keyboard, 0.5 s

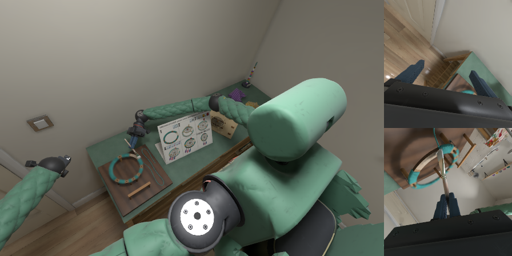R -223 949 592, -16 36 -92, 84 -44 -32, 8. L -507 872 374, -35 87 34, 36 -21 91, 110. Base. Camera 1130, 12 76 64, 99 -16 0

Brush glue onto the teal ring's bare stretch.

R> a17 w9 x8
